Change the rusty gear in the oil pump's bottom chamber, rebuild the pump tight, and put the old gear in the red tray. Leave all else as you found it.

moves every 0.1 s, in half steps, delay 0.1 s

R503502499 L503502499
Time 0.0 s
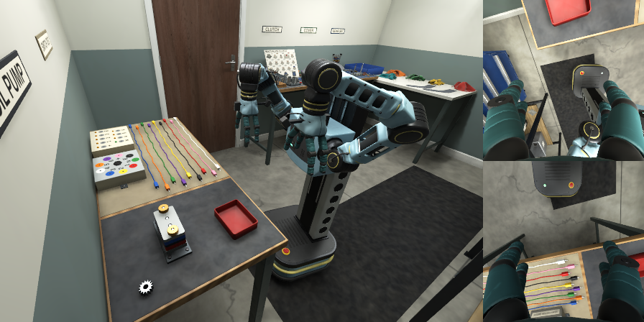C533 R509597450500600500532500405112t519434631i519566631m481566631r481434631e528563521 L548583384500600500468500595112t519566631i519434631m481434631r481566631e618559394

R502498501 L503498499
R502490501e499490497 L503490499e494486501
R503478499e499476497 L503478499e494472501
R503462499e499460497 L503462499e496458500
R504448500e500452496 L503450502e494448501
R502436501e502448494 L502436501e491442504
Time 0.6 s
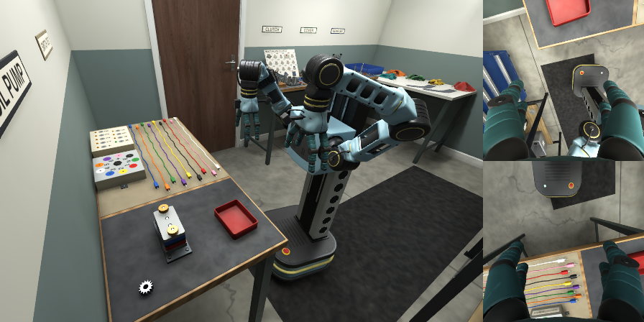C533 R509592449500600500532500405112t519434631i519566631m481566631r481434631e529557521 L549578384500600500468500595112t519566631i519434631m481434631r481566631e618554394

R502434501e500446493 L502434501e490440505
R502438501e500446493 L502438501e491440504
R503446502e499446497 L502446501e494442501
R503448502e499446497 L503448499e496444500
R502446501e499446497 L503446499e496444500
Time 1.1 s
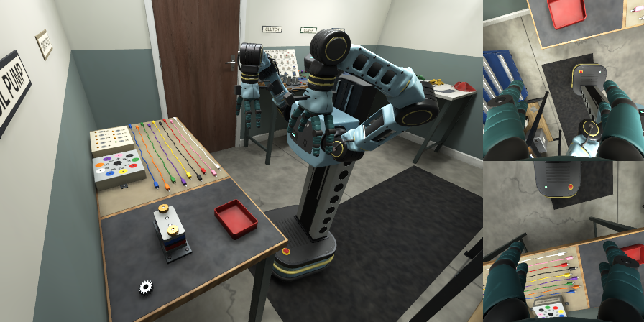C533 R509580449500600500532500405112t519434631i519566631m481566631r481434631e529546520 L548566384500600500468500595112t519566631i519434631m481434631r481566631e618543394

R502444501e499446494 L504444500e494442501
R503448499e498446496 L503448502e496442500
R503444499e498446496 L503444502e494440501
R504446500e499444497 L502446501e494440501
R503446502e499444497 L503446499e494440501
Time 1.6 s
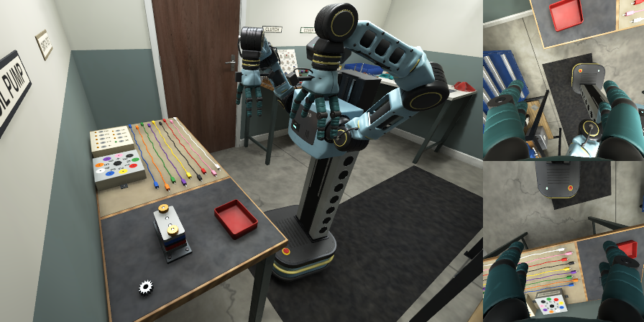C533 R509569449500600500532500405112t519434631i519566631m481566631r481434631e529535520 L549555384500600500468500595112t519566631i519434631m481434631r481566631e618531394

R503446502e499446497 L503448499e494442501
R502448501e499446497 L503448499e496444500
R502446501e498446496 L502446501e494442501
R502448501e498446496 L502448501e496442500
R502454501e496446500 L503454502e498444499
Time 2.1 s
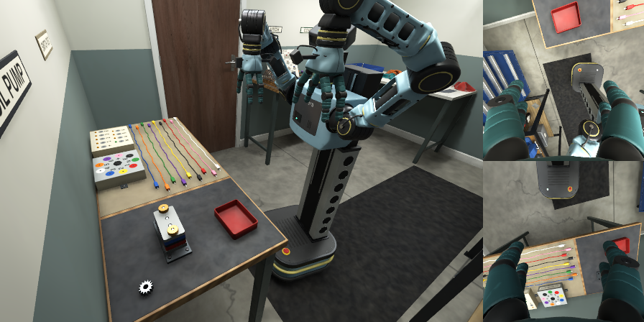C533 R509558449500600500532500405112t519434631i519566631m481566631r481434631e529524520 L548544384500600500468500595112t519566631i519434631m481434631r481566631e618520394

R504464500e497452501 L504464500e499452497
hold
hold
R502498501 L503498499
hold
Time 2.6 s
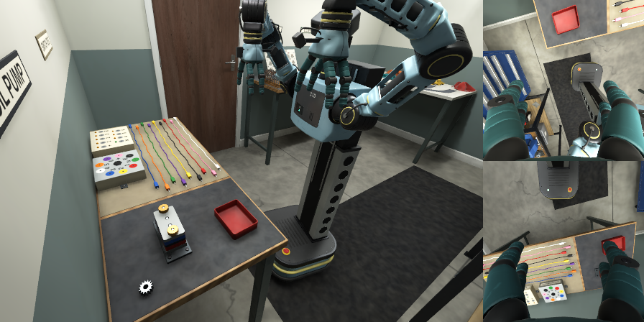C533 R510552449500600500532500405112t519434631i519566631m481566631r481434631e528517521 L549538384500600500468500595112t519566631i519434631m481434631r481566631e619514394

R502500501
hold
hold
B501500501
B507502503
B516504507
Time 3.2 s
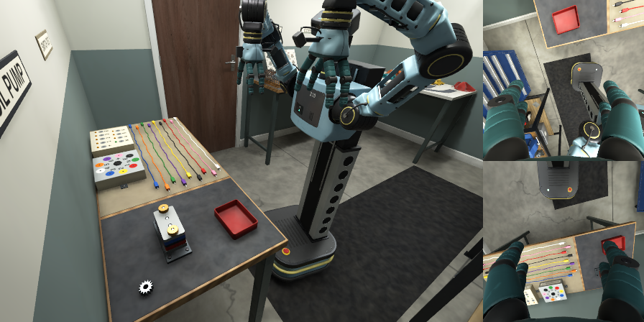C533 R509552449500600500533500406112t519434631i519566631m481566631r481434631e527517520 L549538383500600500467500595112t519566631i519434631m481434631r481566631e618514394

B526507512
B535509516
B542512519
B548513521
B552514523
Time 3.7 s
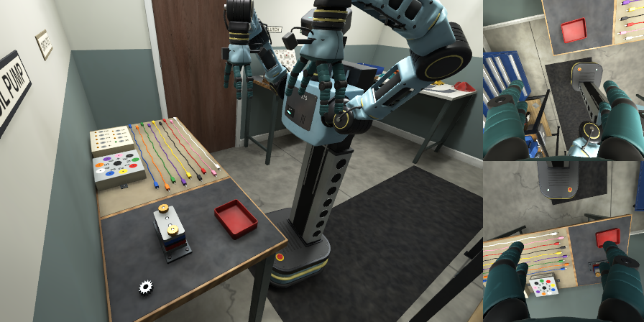C533 R493552428500600500539500408112t519434631i519566631m481566631r481434631e509518503 L537538366500600500461500592112t519566631i519434631m481434631r481566631e607514383

B555515525
B556515526
B556515525
B553514524
B549514522
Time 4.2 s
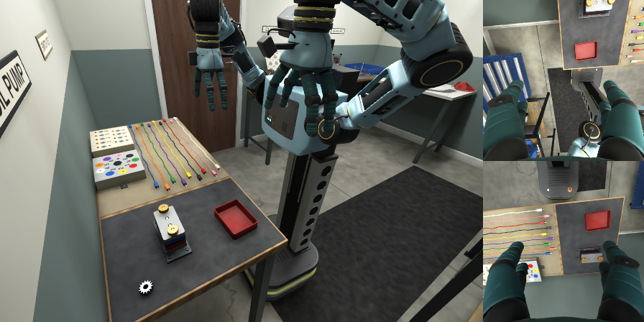C533 R474553399501600501548500412112t519434631i519566631m481566631r481434631e484517477 L524539340500600501452500588112t519566631i519434631m481434631r481566631e593514366

B544512520
B537510516
B528507513
B519505509
B510503505
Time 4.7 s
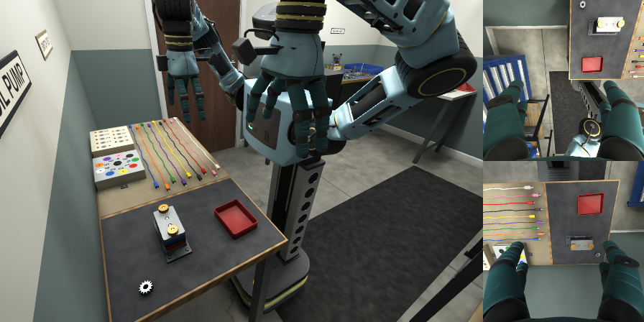C533 R467552384500600500552500415112t519434631i519566631m481566631r481434631e471516462 L519538329500600500448500585112t519566631i519434631m481434631r481566631e588515356

hold
hold
hold
hold
hold
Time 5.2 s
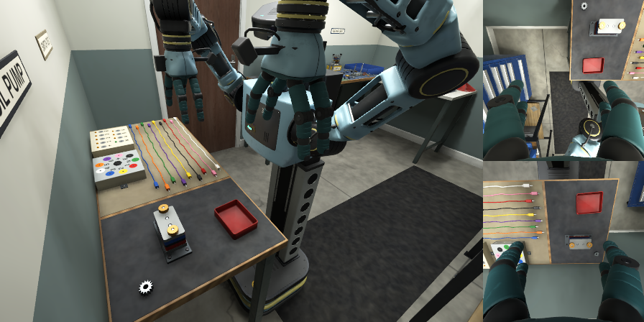C533 R467552385500600500552500415112t519434631i519566631m481566631r481434631e470516461 L519538329500600500448500585112t519566631i519434631m481434631r481566631e587515355

hold
hold
hold
L503502507
L502502504500504500500
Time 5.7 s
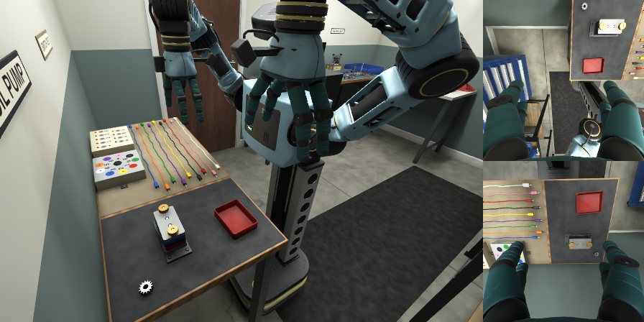C533 R466552384500600500552500415112t519434631i519566631m481566631r481434631e470516461 L519538329500600500448500585112t519566631i519434631m481434631r481566631e587515355

L501502503500516500500e474494493
L501502503500536500500e473492497
R501504506 L501502503500562500500e472490499
L502500504500584500500e473488502
L503500502500600500500e472486503
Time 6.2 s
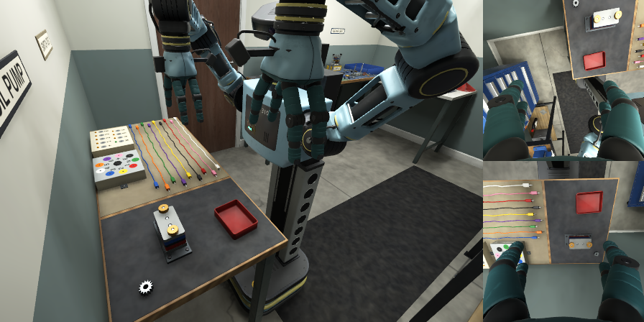C533 R466552384500600500552500415112t519434631i519566631m481566631r481434631e470516461 L518538329500600500481500598112t519566631i519434631m481434631r481566631e587514356

L502500501500608500500e472486503
L502500501500606500500e470488502
L502500501500592500500e471488501
L501500503500570500500
L501500503500544500500e472492496
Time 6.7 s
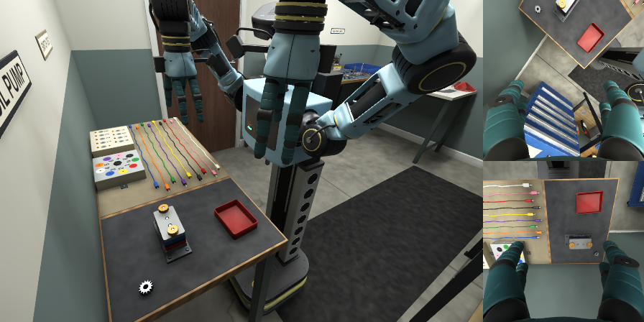C533 R466552384500600500552500415112t519434631i519566631m481566631r481434631e470516461 L518538328500600500539500592112t519566631i519434631m481434631r481566631e586513358

hold
hold
hold
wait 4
L505502508
L505502510
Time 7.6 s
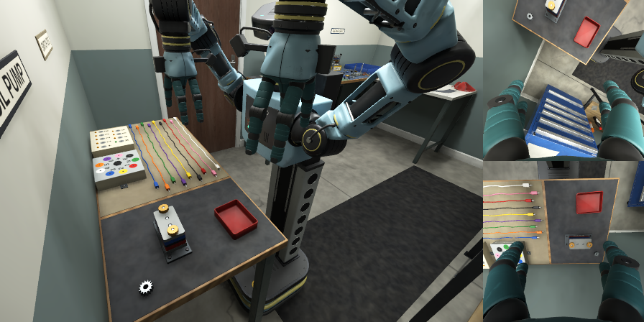C533 R466552384500600500552500415112t519434631i519566631m481566631r481434631e470516461 L518538328500600500548500588112t519566631i519434631m481434631r481566631e586513358

hold
hold
hold
hold
R495508516495510497500t500508500i500492500m500492500r500508500 L489510510499504502500t500492500i500508500m500508500r500492500e471500482
R485516531490524494500t500512500i500488500m500488500r500512500 L475520517499510502500t500488500i500512500m500512500r500488500e467506467
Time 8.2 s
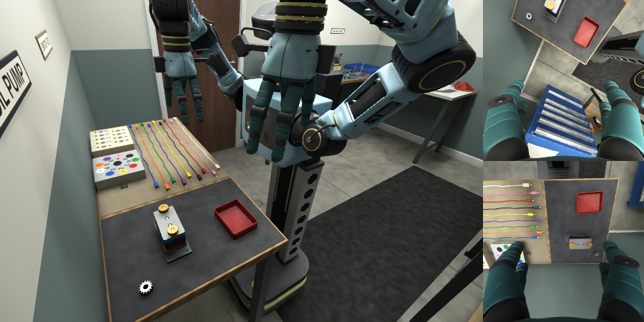C533 R466552384500600500552500415112t519434631i519566631m481566631r481434631e469516461 L519538329500600500548500588112t519566631i519434631m481434631r481566631e587513358

R470530554484546488500t500511500e436512571 L452538531500518500500t500488500i500512500m500512500r500488500e455516448
R459542576480564480500t500511499i500489499m500489499r500511499e419522605 L431552541500524500500t500489500i500511500m500511500r500489500e442520439
R451550587477574473500t500511500i500489500m500489500r500511500e408540622 L413566551500530500500t500489500i500511500m500511500r500489500e427520437
R452554590476576471500t500510500i500489500m500489500r500511500e419548626 L400574557501534503500t500489500i500511500m500511500r500489500e414518445
R457554586478574467500t500511500i500482500m500482500r500518500e435550620 L396580559501536503500t500489500i500511500m500511500r500489500e404516450
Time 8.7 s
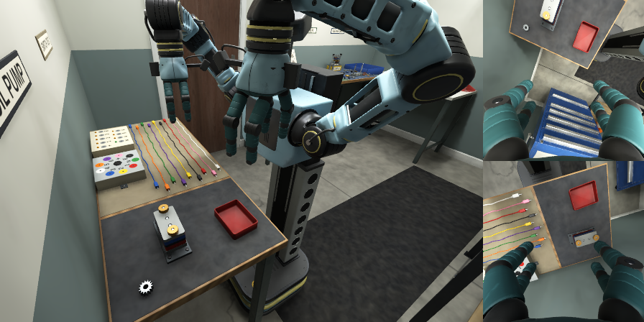C533 R458560397510598484512483402077t519454631i519547631m481547631r481453631e456519484 L504549336501600499562500579077t519546631i519453631m481452631r481547631e579517348

R462554578481570467500t500503500i500497500m500497500r500503500 L395582561501536503500t500489500i500511500m500511500r500489500e392518457
R466554571485564467500t500514499i500480498m500480498r500520498 L396582559501536503500t500489500i500511500m500511500r500489500e382524458
R469554563488558466500t500498500i500504500m500504500r500496500 L395584561502538501500t500495500i500511500m500511500r500490500e374534460
R472556555489554465500 L393584560502538501500t500495500i500505500m500505500r500495500e368536468
R475556550491550466500 L392584561503538502500t500499500i500501500m500501500r500499500e364544475
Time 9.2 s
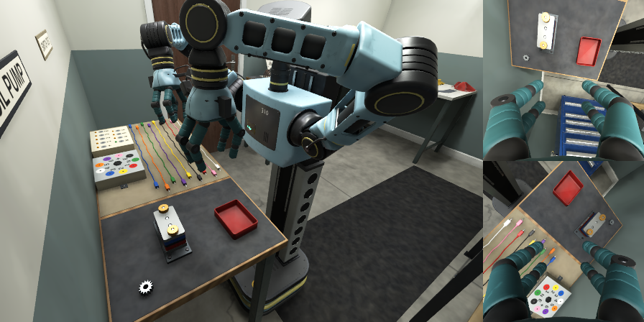C533 R451570409520593468468475409056t519463631i519535631m481535631r481465631e450528506 L485563346501600499578500563051t519534631i519466632m481466632r481534632e561521340

R478558545493548467500e476564553 L393582560502538504500t500490498i500513497m500513497r500487497e363552484
R481556540494544468500e475566546 L397580560501538503500t500499499i500502499m500502499r500498499e355594471
R487554532495538471500 L416570553501532503500i500501500m500501500r500499500e353646458
R489550524496534473500 L445552534e391632463
R493548519497530475500 Lt500502501
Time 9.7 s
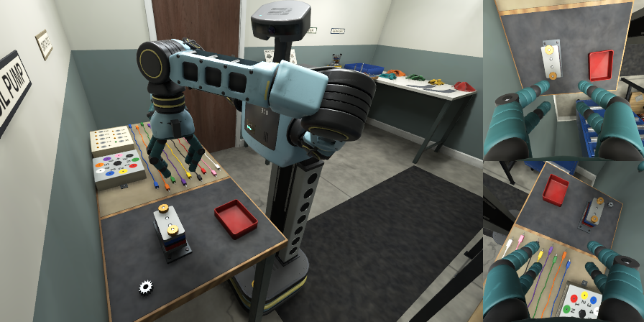C533 R446581417528584454435482426069t519457631i519543631m481543631r481457631e447540519 L463578357501600499592500540044t519531630i519470631m481470631r481530631e537539334

R499534513497522482500 L494514501
hold
R503508507 L503502502
R501504503501502498500
hold
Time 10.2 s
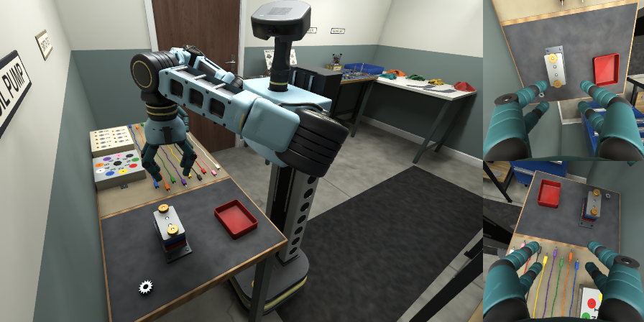C533 R446586419531581451427487433069t519457631i519543631m481543631r481457631e447544523 L462580357499600499592501540046t519532631i519469631m481469631r481531631e535543332

hold
hold
hold
R505500503
R508500503
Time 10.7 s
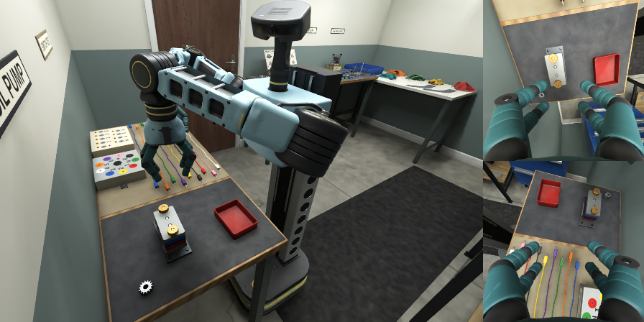C533 R446586419531582451427488433069t519457631i519543631m481543631r481457631e447544522 L462580357499600500592501540046t519532631i519469631m481469631r481531631e535543332

hold
hold
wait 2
L504500500
L507496493499496502500
L512488481496490502500
